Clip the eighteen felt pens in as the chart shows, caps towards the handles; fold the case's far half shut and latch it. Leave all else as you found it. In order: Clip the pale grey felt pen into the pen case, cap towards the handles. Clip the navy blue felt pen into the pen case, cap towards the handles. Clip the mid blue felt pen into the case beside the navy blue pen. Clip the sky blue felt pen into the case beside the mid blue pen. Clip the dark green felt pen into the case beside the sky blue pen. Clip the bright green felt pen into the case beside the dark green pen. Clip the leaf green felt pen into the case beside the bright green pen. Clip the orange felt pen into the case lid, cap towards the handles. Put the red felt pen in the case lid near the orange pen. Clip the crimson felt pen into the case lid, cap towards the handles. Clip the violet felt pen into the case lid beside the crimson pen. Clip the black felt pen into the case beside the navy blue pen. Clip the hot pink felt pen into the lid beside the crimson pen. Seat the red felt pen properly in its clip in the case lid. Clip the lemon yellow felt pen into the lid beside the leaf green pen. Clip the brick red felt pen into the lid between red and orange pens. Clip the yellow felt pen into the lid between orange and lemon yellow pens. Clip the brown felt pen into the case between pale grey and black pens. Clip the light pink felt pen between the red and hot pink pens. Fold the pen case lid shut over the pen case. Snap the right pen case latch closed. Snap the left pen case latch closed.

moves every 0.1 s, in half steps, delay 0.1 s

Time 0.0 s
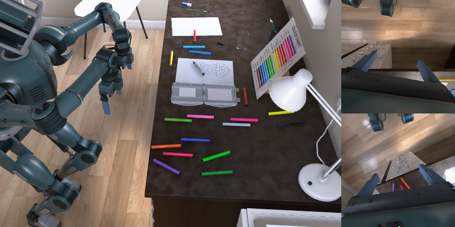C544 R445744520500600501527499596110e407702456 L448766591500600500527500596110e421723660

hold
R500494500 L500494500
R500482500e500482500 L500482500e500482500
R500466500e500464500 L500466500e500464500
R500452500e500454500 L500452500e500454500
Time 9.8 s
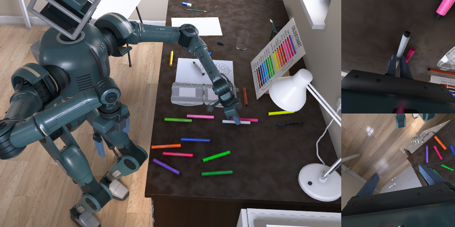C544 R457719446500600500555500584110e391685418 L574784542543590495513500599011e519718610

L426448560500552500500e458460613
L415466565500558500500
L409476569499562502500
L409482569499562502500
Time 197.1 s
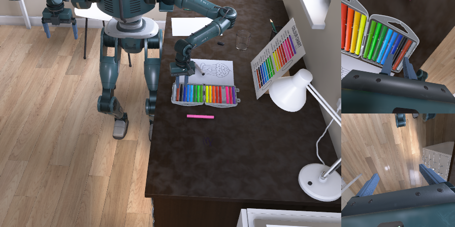C544 R384719598500600500600500495110e326685641 L517778585500600500404500471027e566719641

L539498436500430500500
L539502436500430500500
L537502435500432500500e480498470
L539504436498432499500
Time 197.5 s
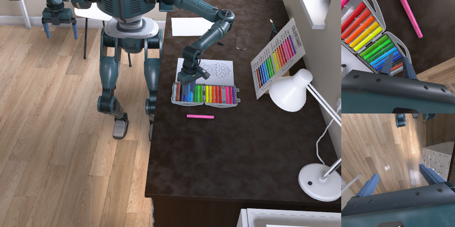C544 R384719598500600500600500495110e326685641 L525777571500600500431500427027e562720635

L539508436498432499500
L538512440500436500500
L533514446500444500500
L526518459499456497500
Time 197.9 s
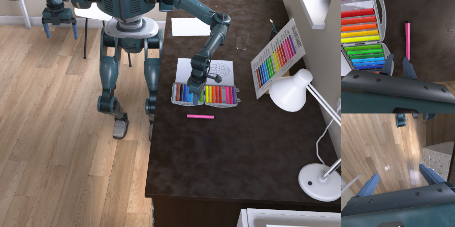C544 R384719598500600500600500495110e326685641 L533779558499600500473500404027e556721628

L517524470499468497500
L509520484500482500500
L505510493
hold
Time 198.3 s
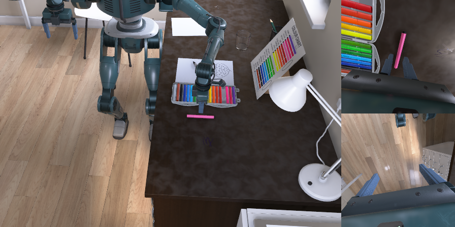C544 R384719598500600500600500495110e326685641 L536783552499600500494500400027e553723625

L500500500498500499500
hold
hold
L509516499
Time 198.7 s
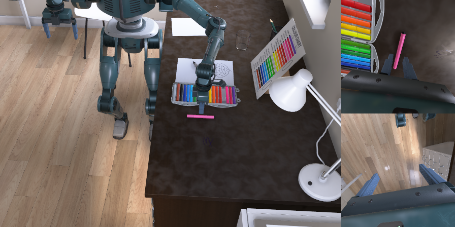C544 R384719598500600500600500495110e326685641 L536783552500600499494499400027e553723625

L516532498
L516544498503500499500
L510540497
L504530500
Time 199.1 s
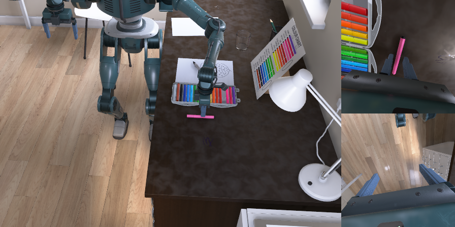C544 R384719598500600500600500495110e326685641 L539790552500600500494500400027e551726625

L503518499
L501508498
hold
hold
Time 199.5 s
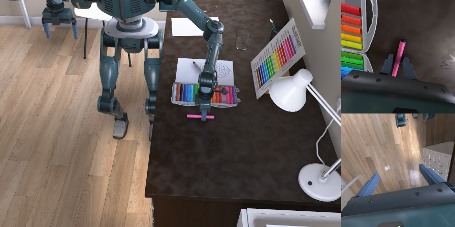C544 R384719598500600500600500495110e326685641 L539793551500600500494500400027e551727624

hold
L499500502500500500480
hold
hold
hold
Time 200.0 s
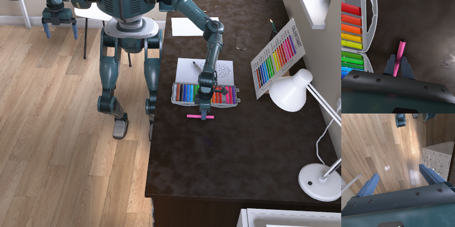C544 R384719598500600500600500495110e326685641 L539793552500600500494500400012e551727625

hold
hold
L500486500500498500500
L497464503500494500500
L488444519500480500500
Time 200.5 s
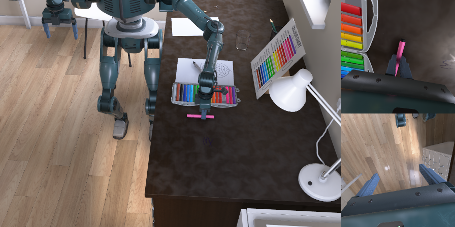C544 R384719598500600500600500495110e326685641 L539791552500600500495500400012e552726625

L473438541500458500500e539470531
L462446556499440502500
L459464563499434502500
L458478567502430501500
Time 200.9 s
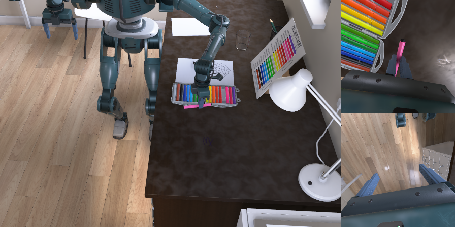C544 R384719598500600500600500495110e326685641 L532779563500600499534499406012e560721633

L458486567502430501500
L455488568502430501500
L456490566501430503500
L456492566501430503500
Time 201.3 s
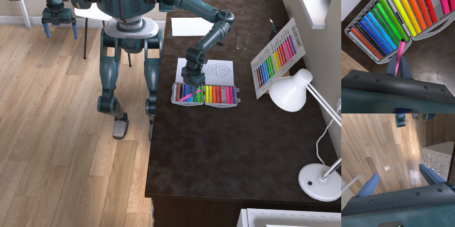C544 R384719598500600500600500495110e326685641 L523776577500600499576499435012e565721639

L456496566502430501500
L459500563500434500500
L464504557500440500500
L471510544502454501500
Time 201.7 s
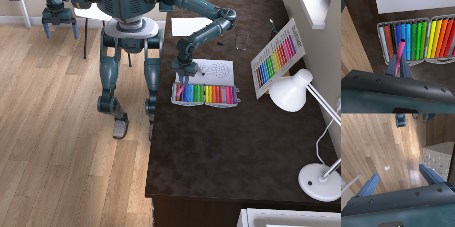C544 R384719598500600500600500495110e326685641 L514776591501600499597499477012e568721644

L480518528502468501500
L489518517500482500500
L495510507499492502500e503494503
hold
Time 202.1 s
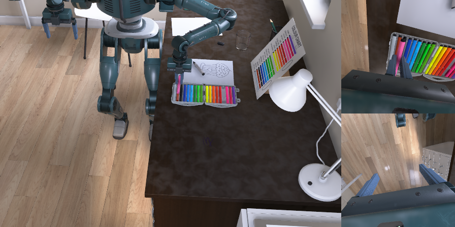C544 R384719598500600500600500495110e326685641 L511779595500600500600500493012e568721644

hold
hold
L498518499
L499534497
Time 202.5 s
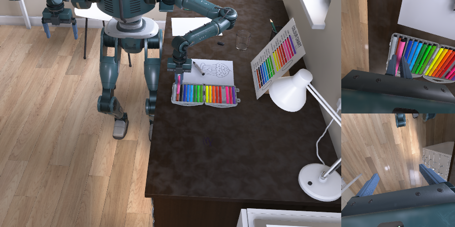C544 R384719598500600500600500495110e326685641 L511779595500600499600500493012e568721644

L499540497
L499534497
L498526499
L500520500
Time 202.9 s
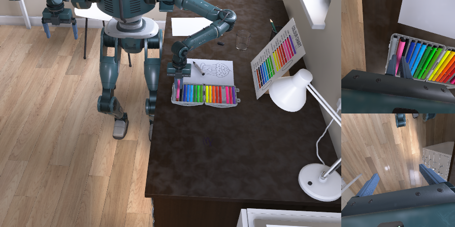C544 R384719598500600500600500495110e326685641 L511788594500600500600500493012e567724644

L500518500
L500516500
L500510500
hold
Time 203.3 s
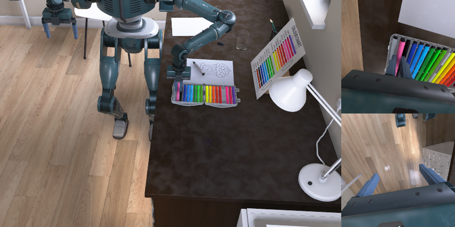C544 R384719598500600500600500495110e326685641 L511790594500600500600500493012e567725644

L500508500500500500500
hold
L500506500
L504488500
L516468498
L545454495
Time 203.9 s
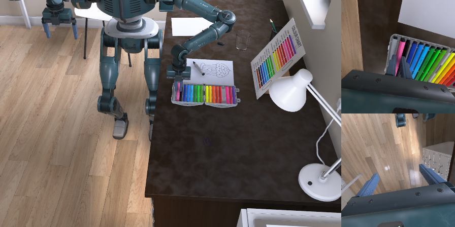C544 R384719598500600500600500495110e326685641 L512787594500600499600500493012e567724645

L575456496
L593470495
L600484493
L604494493
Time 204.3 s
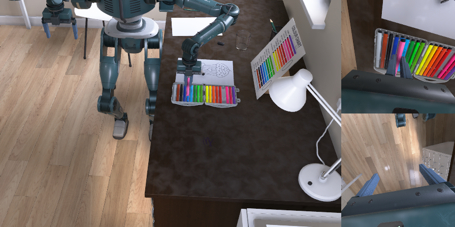C544 R384719598500600500600500495110e326685641 L528780593500600500600500493012e573717655

L604500495
L604506495
L600510493499500497500
L588510495
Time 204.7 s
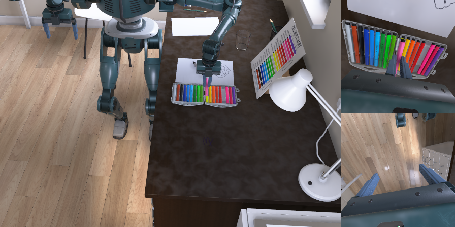C544 R384719598500600500600500495110e326685641 L550781592499600500600501493012e575713662

L579508498
L560504496
L542500498
L520498498
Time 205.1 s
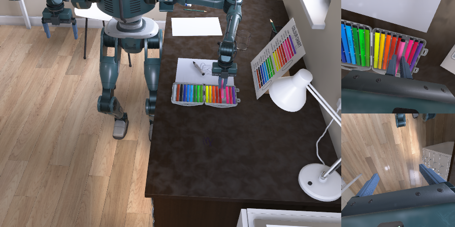C544 R384719598500600500600500495110e326685641 L565782591500600499600500493012e576712664

hold
L500500500
hold
L499502502
L497514501
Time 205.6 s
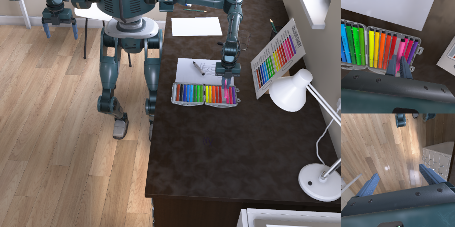C544 R384719598500600500600500495110e326685641 L567782591500600499600500493012e576712664

L496526500
L496532500
L497530501
L497522501
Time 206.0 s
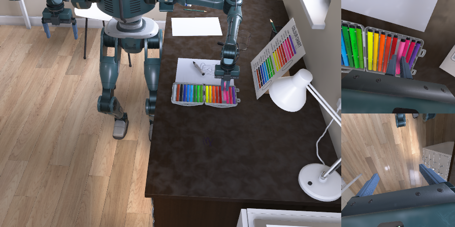C544 R384719598500600500600500495110e326685641 L566787591500600499600500493012e576714663

L499512502
L500504500
hold
hold
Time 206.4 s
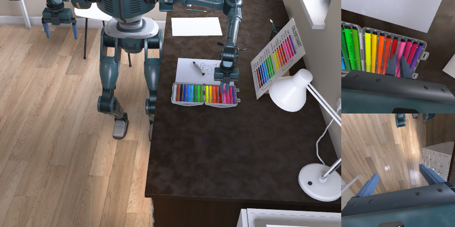C544 R384719598500600500600500495110e326685641 L566789591500600499600500493012e576714663

L500500500502500501510
L500500500502500501505
hold
hold
L500494500
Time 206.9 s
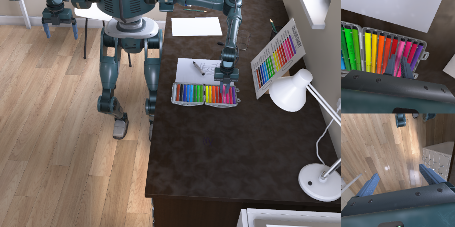C544 R384719598500600500600500495110e326685641 L566789591500600500600500493017e575714662

L499486502
L500484504
hold
hold
